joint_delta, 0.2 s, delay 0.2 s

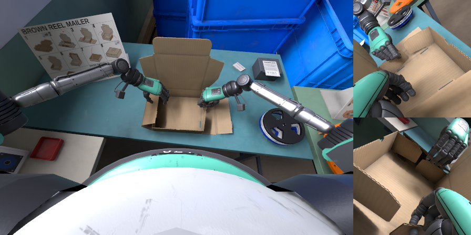R joints 32 44 -56 81 100 -54 -79, 418 -140 36, 1 15 -99, 7 99 15, 0, tips 14 37 106, 20 50 107, 6 45 63, -10 43 56, -22 42 51. L joints 52 44 -77 87 101 -53 -67, 417 96 88, -1 -5 -100, 6 100 -5, 47, tips 15 -21 124, 21 -83 125, 4 -83 125, -12 -84 121, -28 -85 109. Torso joints 390. Base. Head 0 63. Camera 67 1 627, 44 0 -90, 0 -100 0

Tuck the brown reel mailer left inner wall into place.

R496495499487502500491500t506522486i504480485m500500500r500500500l500500500 L506487475481500517496514t499514500i500500500m500500499r500500500l500500500 T499 B500500500
